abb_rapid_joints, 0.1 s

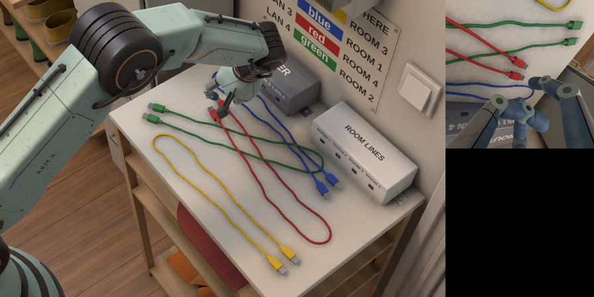R joints -15 44 79 28 54 -104, 537 256 73, -10 40 -91, -18 89 41, 33, tips 0 28 102, 20 11 146, -20 11 146. Torso joints 290. Base. Camera 156 -559 1149, 24 53 -82, 91 -42 0
MoveAbsJ [-15.2,44.1,79.0,28.3,53.5,-104.2], vmax, fine, tool0;
g_MoveTo 33.2;
Set_thumb [0.0,27.9,102.5];
Set_index [19.9,11.5,146.3];
Set_middle [-19.9,11.5,146.3];
Set_torso [290.5];
Set_base [0.0,0.0,0.0];

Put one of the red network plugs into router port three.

MoveAbsJ [-15.8,46.6,76.2,29.2,53.3,-104.3], vmax, fine, tool0;
Set_thumb [0.0,27.9,102.1];
Set_index [20.4,12.0,147.0];
Set_middle [-20.4,12.0,147.0];
